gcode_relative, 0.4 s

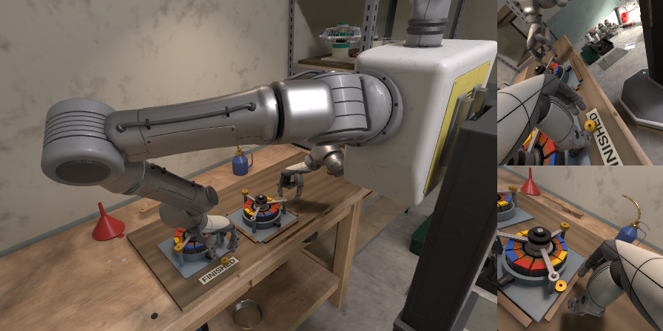R 432 -63 76, -5 27 -96, 98 18 0, 26, tips 14 21 134, 16 81 136, 7 47 81, -11 43 71. L 382 288 68, 0 -1 -100, 0 100 -1, 39, tips 14 -23 134, 25 -78 135, 7 -78 136, -11 -43 71. Base. Camera -173 654 709, 67 -58 -47, -67 -74 -4

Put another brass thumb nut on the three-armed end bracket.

T1 G91 G1 X0.0 Y0.0 Z0.0 A0.0 B0.0 C0.0 S21.0
T1 M100 (thumb) -0.6 0.5 0.2
T1 M100 (index) 0.1 -1.0 0.0
T2 G91 G1 X0.0 Y0.0 Z0.0 A0.0 B0.0 C0.0 S38.8
